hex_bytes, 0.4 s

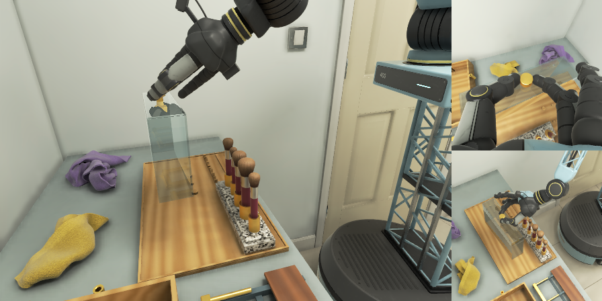R -134 97 548, -81 57 11, 14 1 99, 19, tips 0 -23 175, 30 97 175, 0 19 178, -30 97 176. Base. Camera 417, -2 40 92, 100 4 0

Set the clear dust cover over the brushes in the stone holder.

7DF86231D7ED7F27FDF7E8008008008007E78038008008008007D6803800800800
